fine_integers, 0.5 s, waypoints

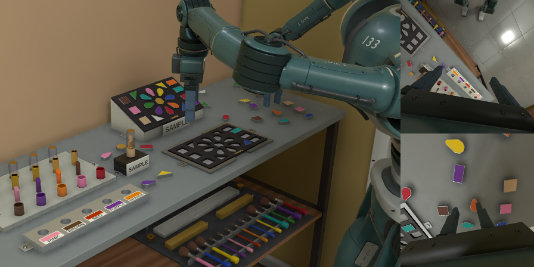R 261 -628 889, 1 0 -100, -71 -71 -1, 40. L 481 17 1125, 0 0 -100, 0 100 0, 110. Base. Camera 400 1348 1672, 4 -91 -42, -100 -6 3
26078,-62825,88911,-28951,12008,-139,3955,48061,1673,112492,-22,31415,-10,11000,0,0,0

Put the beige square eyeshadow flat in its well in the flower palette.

20419,-71355,88089,-28527,12862,-129,3955,48064,1670,112492,-22,31413,-3,11000,15,8,0
